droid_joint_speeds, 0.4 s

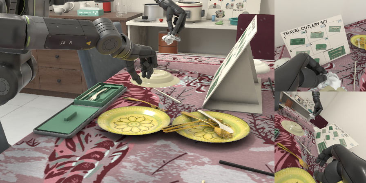R joints 80 81 -85 114 114 -29 -38, 460 -256 889, 22 26 -94, 58 74 34, 18, tips 15 31 124, 24 64 125, 7 63 125, -10 41 66, -21 39 59. L joints 93 49 -81 91 93 -53 31, 579 151 955, -12 -40 -91, -95 30 0, 0, tips 19 -41 125, 26 -52 126, 5 -44 124, -10 -43 56, -22 -42 51. Torso joints 227. Base. Camera 479 -1302 1197, -3 95 -32, 100 3 -1

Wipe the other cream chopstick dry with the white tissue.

[0.00, 0.01, 0.00, 0.01, 0.00, 0.00, 0.00, 0.81, 0.000, 0.000, 0.000, 0.000, 0.000, 0.000, 0.000, 0.000, 0.000, 0.000, 0.000, 0.000, 0.000, 0.000, 0.000, 0.00, 0.00, 0.00, 0.01, 0.00, 0.00, 0.01, 1.00, 0.000, 0.000, 0.000, 0.000, 0.000, 0.000, 0.000, 0.000, 0.000, 0.000, 0.000, 0.000, 0.000, 0.000, 0.000, 0.000, 0.000, 0.000, 0.000]
